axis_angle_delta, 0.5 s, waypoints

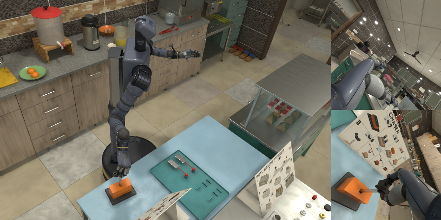R -8 -688 983, -34 -24 -91, 51 -86 4, 14, tips 15 31 124, 25 59 126, 7 61 125, -9 40 60, -20 37 55. L 463 314 1170, 50 -86 8, -80 -50 -33, 96, tips 15 12 123, 21 -106 124, 4 -106 125, -13 -107 122, -28 -104 102. Base. Camera 115 -1612 2308, 7 74 -67, 100 -1 9

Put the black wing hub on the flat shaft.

right position: 0.0 0.0 -1.3; rotation: 0.68 -0.05 -0.73 0.7; gripper: 0.1; thumb: 0.3 2.1 -0.7; index: -0.2 -1.0 -0.4; middle: -0.1 -0.9 -0.3; ring: 0.0 0.0 0.0; little: 0.0 0.1 -0.1
left position: 0.1 -0.1 0.0
base: 0.0 0.0 0.0
